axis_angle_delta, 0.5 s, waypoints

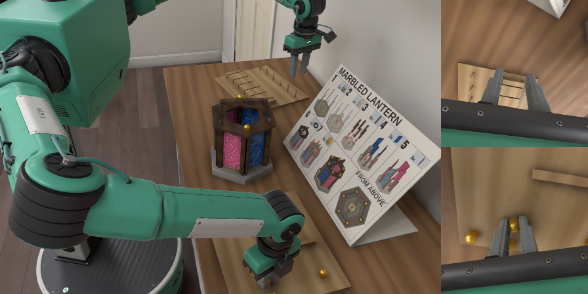R 624 -374 23, -1 0 -100, 71 70 -1, 15. L 652 274 195, -1 0 -100, -75 -66 1, 33. Base. Camera 599 -825 740, -14 77 -63, 98 18 1

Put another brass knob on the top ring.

right position: -5.4 12.1 14.8; rotation: -0.07 -1.00 0.00 0.1; gripper: 0.0
base: 0.0 0.0 0.0
